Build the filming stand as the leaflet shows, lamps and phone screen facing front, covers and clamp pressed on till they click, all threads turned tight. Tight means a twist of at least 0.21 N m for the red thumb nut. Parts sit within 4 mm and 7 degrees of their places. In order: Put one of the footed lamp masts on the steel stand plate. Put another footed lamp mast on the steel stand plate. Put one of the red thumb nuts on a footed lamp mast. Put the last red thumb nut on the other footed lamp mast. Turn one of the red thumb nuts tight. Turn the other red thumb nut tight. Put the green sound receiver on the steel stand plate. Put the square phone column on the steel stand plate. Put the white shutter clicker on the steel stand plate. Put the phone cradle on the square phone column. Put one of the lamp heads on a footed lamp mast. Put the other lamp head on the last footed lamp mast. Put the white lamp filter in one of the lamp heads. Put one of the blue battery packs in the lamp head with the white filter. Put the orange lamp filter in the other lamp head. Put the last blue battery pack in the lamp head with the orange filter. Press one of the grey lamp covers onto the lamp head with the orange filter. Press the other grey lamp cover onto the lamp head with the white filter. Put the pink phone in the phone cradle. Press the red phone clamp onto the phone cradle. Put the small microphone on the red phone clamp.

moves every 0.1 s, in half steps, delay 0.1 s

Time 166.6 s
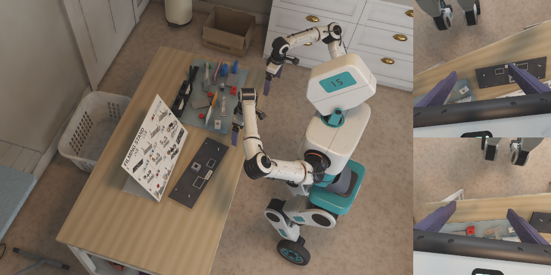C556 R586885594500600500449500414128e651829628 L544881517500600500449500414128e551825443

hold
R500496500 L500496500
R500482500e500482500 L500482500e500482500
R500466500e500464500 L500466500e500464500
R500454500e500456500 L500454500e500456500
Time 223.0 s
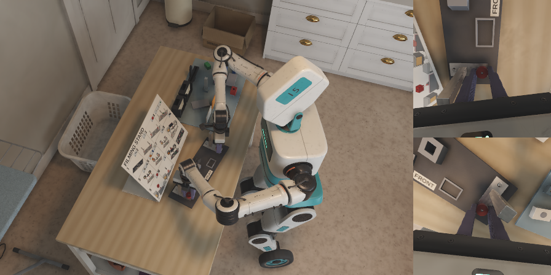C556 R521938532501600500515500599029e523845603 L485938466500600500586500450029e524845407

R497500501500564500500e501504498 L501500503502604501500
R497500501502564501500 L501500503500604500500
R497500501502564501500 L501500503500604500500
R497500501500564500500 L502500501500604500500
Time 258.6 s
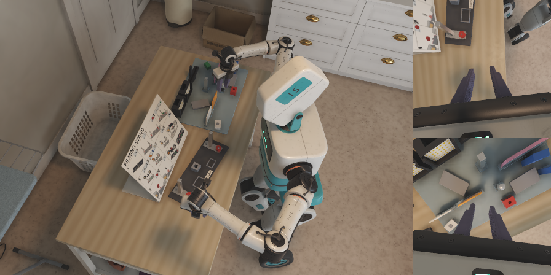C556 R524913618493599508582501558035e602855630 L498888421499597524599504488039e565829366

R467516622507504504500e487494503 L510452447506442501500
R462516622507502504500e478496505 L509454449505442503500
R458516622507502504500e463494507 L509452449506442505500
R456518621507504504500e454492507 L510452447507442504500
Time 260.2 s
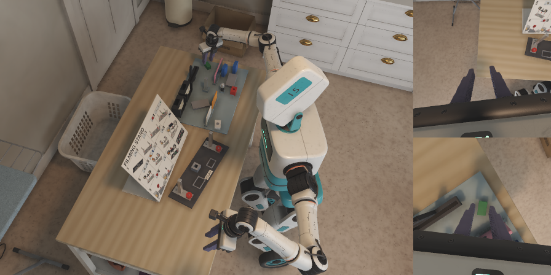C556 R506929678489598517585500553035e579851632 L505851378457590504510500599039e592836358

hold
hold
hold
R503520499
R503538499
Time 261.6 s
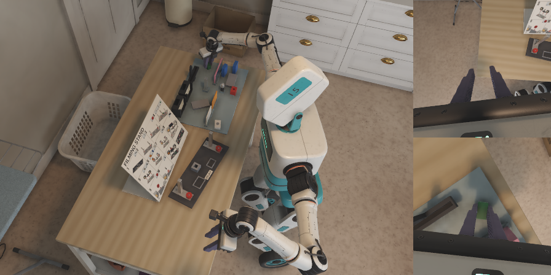C556 R506939678489598517585500553023e576851632 L505851378457590504510500600039e592836358

R500444500
R501414498
R500392496500498500500
R501388476498492499500e521504499
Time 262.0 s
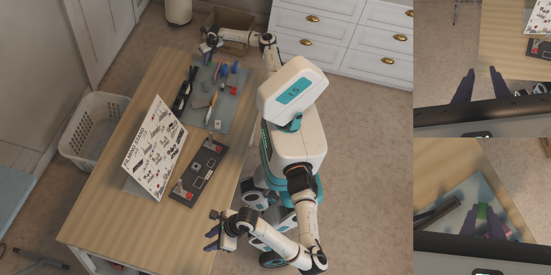C556 R506924678489598517585500553023e581850632 L505851378457590504510500600039e592836358

R502400450499482497500e521510499
R505430418501470498500
R505462391500460500500
R505486376498456499500
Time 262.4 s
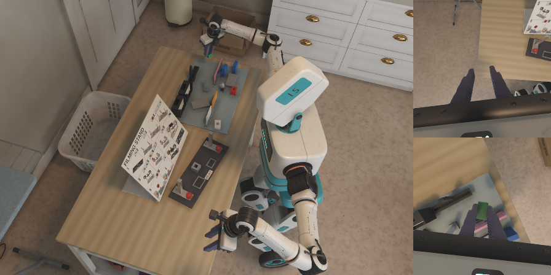C556 R506905664486598516574500567023e588852632 L505851378457590504510500600039e591836358

R505496371496454498500e526510497
R504500370496452498500e519510498
R504500368498452499500e510508498
R506500369498452499500
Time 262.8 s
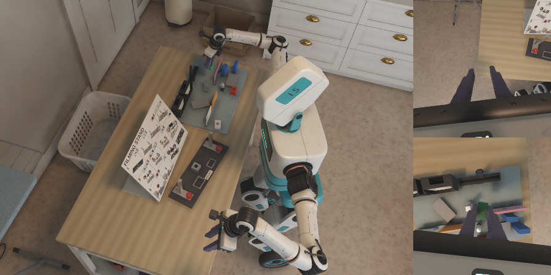C556 R507904637482598510547500588023e593854631 L505851378457590504510501600039e592835358

R506500369496452498500
R506502369496454498500
R506500369498454499500
R506500369498452499500
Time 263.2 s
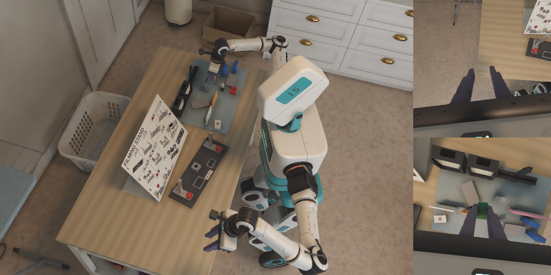C556 R508903609480598504514499599023e589852632 L505851378457590504510500600039e592835358

R507500368496452498500
R507500368496452498500
R508500370498452499500
R508500370498454499500
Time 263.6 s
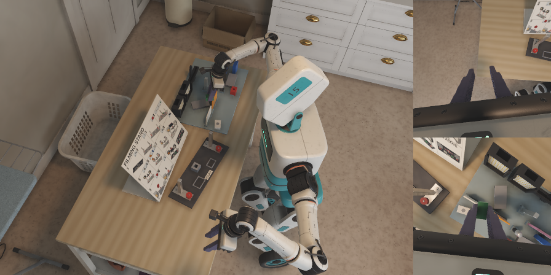C556 R508903581480598496479499598023e575848632 L505851378457590504510501600039e592835358

R508498370498454499500
R510498371498454499500e394470466
R510498371498454499500e391464455
R507498372498454499500e387466440
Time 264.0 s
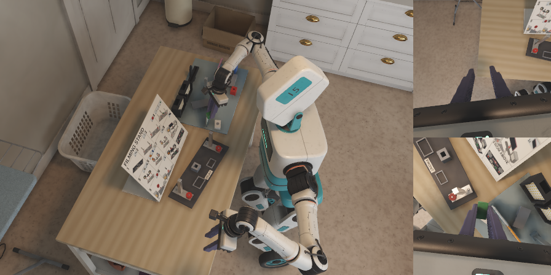C556 R510902553483598490446499584023e551842625 L505851378457590504510501600039e592836358

R509500373498454499500e390472428
R508508375498454499500e397478418
R508522379498456499500e407488412
R506556402497464501500
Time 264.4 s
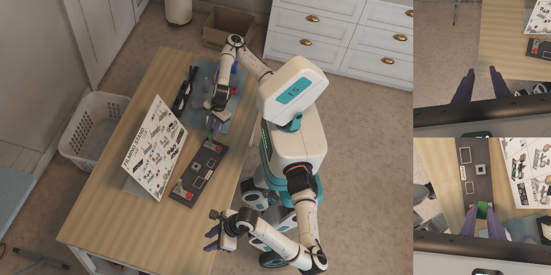C556 R511904525488598485421499561023e527837607 L505851378457590504510501600039e592835358

R503588430497474501500
R502606463496486500500
R502610487
R501590498e493542492
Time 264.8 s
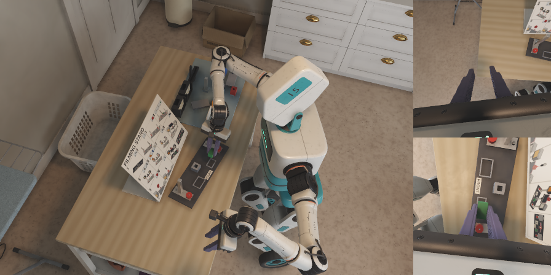C556 R511923512491598483412500547023e520848598 L505851378457590504510500600039e592835358

R499564502e497526492
R499532502e500518496
hold
hold
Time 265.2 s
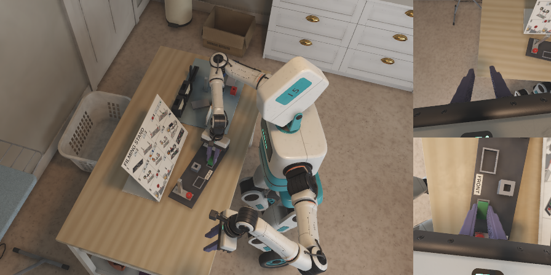C556 R512934512490598482412500547023e519851597 L505851378457590504510500599039e592835358

hold
hold
R497502501501500498500
R496504500
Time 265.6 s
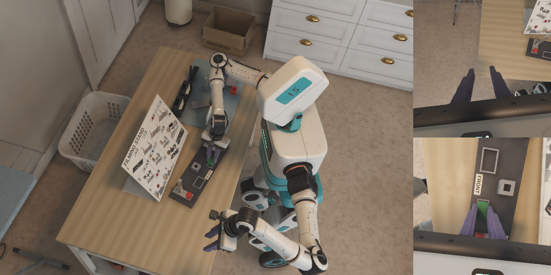C556 R511934512490598482412500547023e519851597 L505851378457590504510500600039e592835358

R498506499
R500510500
R500512500
R500512500
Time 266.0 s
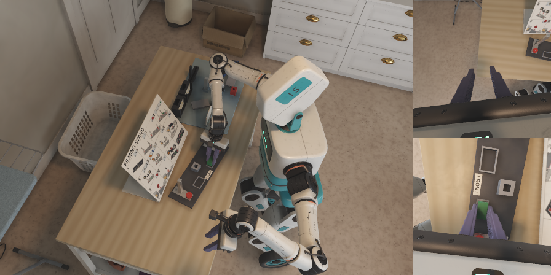C556 R511936512491598482412500547023e519852597 L505851378457590504510500600039e592835358

R500510500
R500510500
R500508500
R500500500
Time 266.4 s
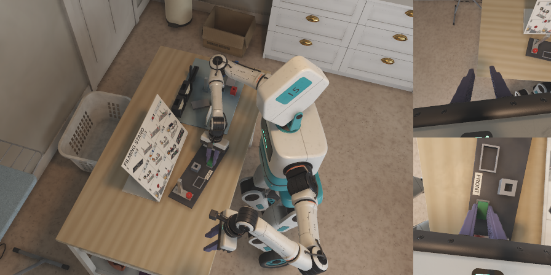C556 R511938512491598482412500547023e519853597 L505851378457590504510500600039e592835358

hold
hold
hold
hold
hold
R500500500500500500513
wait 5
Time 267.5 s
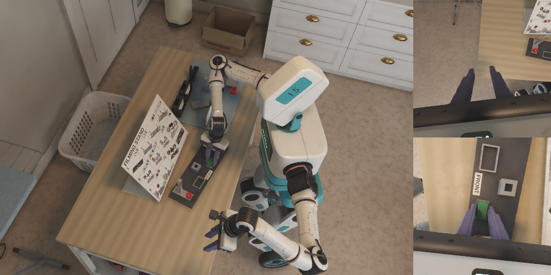C556 R511938512491598482412500547036e519853597 L505851378457590504510500600039e592835358

hold
R499488502
R500468500
R500446500
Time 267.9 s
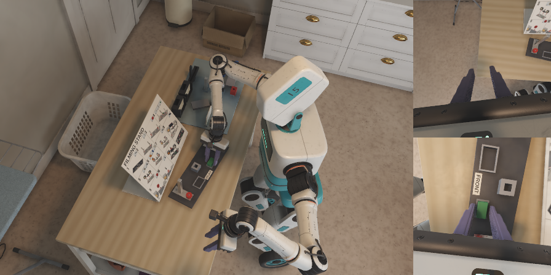C556 R511935512491598482412500547036e519852597 L505851378457590504510500600039e592835358

R500428500500500500497
R499408502
R500392504503502499500
R498394526503508499500e522444524
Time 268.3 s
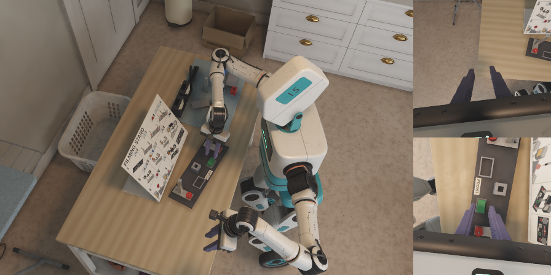C556 R511915513490598483412500548033e521843599 L505851378457590504510500600039e592835358

R495410560502520496500e545454549
R493442592503530495500
R491476614504536495500
R488498624504540495500
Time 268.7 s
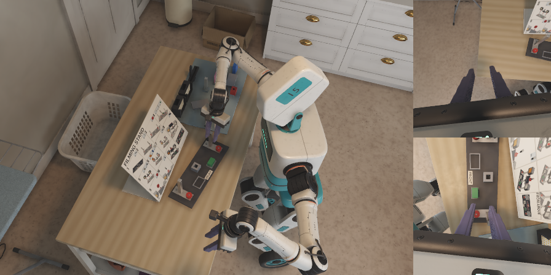C556 R510901531489598486424501565033e534838613 L505851378457590504510500599039e592836358

R489508626505540494500
R490510624507540495500
R490510624507540495500
R489510626505540494500
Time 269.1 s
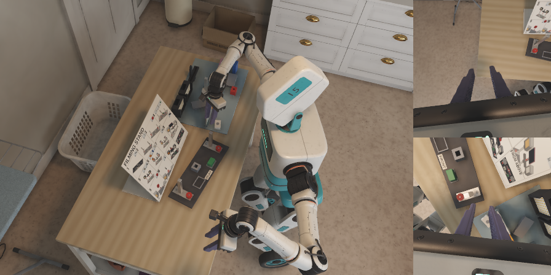C556 R508903558490599492447501585033e555844626 L505851378457590504510500599039e592836358

R489510626504542495500
R489508626504542495500
R491508627505540494500
R492510625504540493500
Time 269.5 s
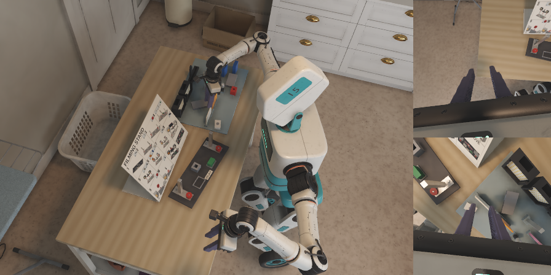C556 R506904586492600496475502597033e572848631 L505851378457590504510500599039e592836358

R490510624503540495500
R490508624503540495500
R490508624503542495500
R492508621505540494500e506508501 Le498500499
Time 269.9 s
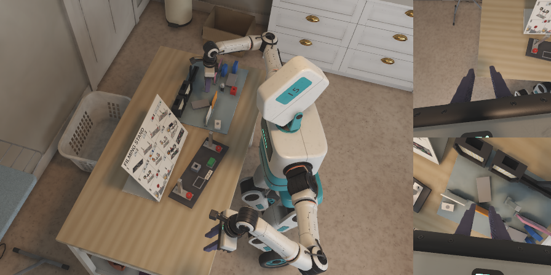C556 R505906613496600498506502600033e580849632 L505851378457590504510500600039e592836358

R492508616505538494500
R491514591502530496500
R494528557501518498500
R497526530503508499500
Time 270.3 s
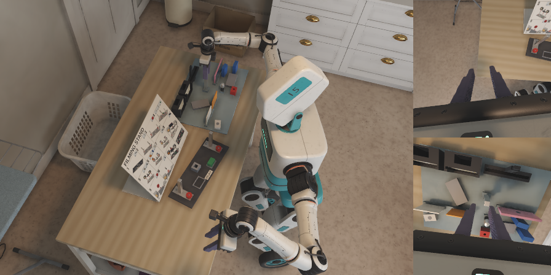C556 R504910632500600499528501596033e579850632 L505851378457590504510500600039e591836358

hold
hold
R500504500
R500518500502502501500
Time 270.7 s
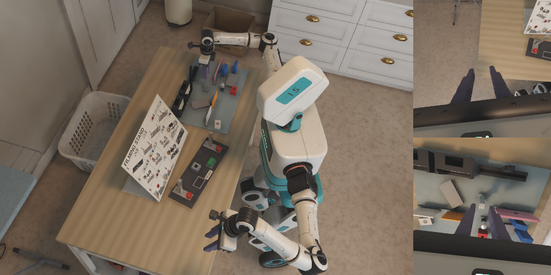C556 R504911633500600500529500596033e579850632 L505851378457590504510500600039e591836358

R500534500
R500544500502500501500
R500546500
R500542500
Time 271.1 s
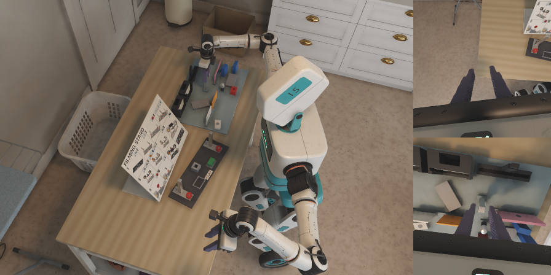C556 R504920633500600501529499596033e579850632 L505851378457590504510500600039e591836358

R500536500500500500467
R500520500
hold
hold
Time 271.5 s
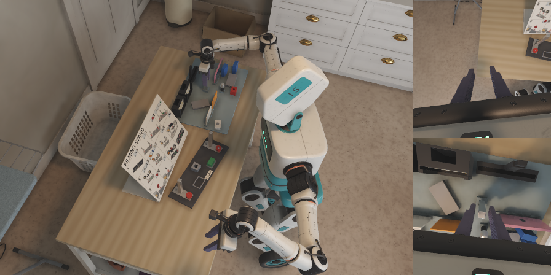C556 R504925633500600501529499596018e579850632 L505851378457590504510500600039e591836358

R500500500
R500500500
R500496500
R500480500
R501458498
